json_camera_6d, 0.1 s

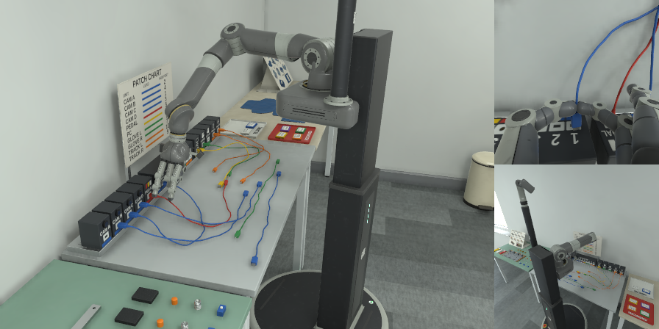R -273 78 1725, -12 94 31, -26 27 -93, 0, tips 0 -12 157, 30 97 176, 0 9 159, -30 98 175. Base. Camera 820, 1 -92 -40
{"arm": {"position": [-0.273, 0.078, 1.725], "rotation": [0.959, 0.190, -0.209, -0.256, 0.269, -0.928], "gripper": 0.000, "thumb": [0.000, -0.012, 0.157], "index": [0.030, 0.097, 0.176], "middle": [0.000, 0.009, 0.159], "ring": [-0.030, 0.098, 0.175]}, "base": [0.000, 0.000, 0.000]}

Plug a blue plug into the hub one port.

{"arm": {"position": [-0.273, 0.078, 1.725], "rotation": [0.959, 0.191, -0.209, -0.256, 0.269, -0.928], "gripper": 0.000, "thumb": [0.000, -0.009, 0.156], "index": [0.030, 0.103, 0.173], "middle": [0.000, 0.004, 0.157], "ring": [-0.030, 0.104, 0.172]}, "base": [0.000, 0.000, 0.000]}
